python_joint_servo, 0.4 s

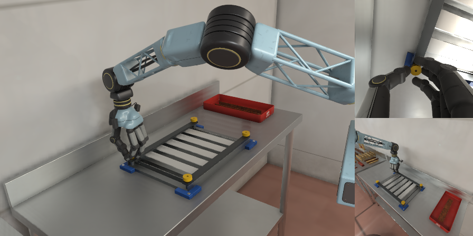R joints -35 63 -50 73 48 67 160, 861 134 65, -4 0 -100, -100 -4 4, 25, tips 0 -20 175, 30 9 174, 0 28 179, -30 6 174. Torso joints 468. Camera 169 1003 665, 45 -80 -40, -88 -47 -5
arm.servo_j([-0.616, 1.098, -0.865, 1.278, 0.833, 1.169, 2.788])
arm.gripper.move(0.025)
arm.move_thumb(0.000, -0.020, 0.175)
arm.move_index(0.030, 0.009, 0.174)
arm.move_middle(0.000, 0.028, 0.179)
arm.move_ring(-0.030, 0.006, 0.174)
torso.move(0.468)

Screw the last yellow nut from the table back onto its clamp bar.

arm.servo_j([-0.597, 1.049, -0.819, 1.281, 0.753, 1.161, 2.497])
arm.gripper.move(0.031)
arm.move_thumb(0.000, -0.025, 0.174)
arm.move_index(0.030, 0.017, 0.175)
arm.move_middle(0.000, 0.032, 0.178)
arm.move_ring(-0.030, 0.014, 0.175)
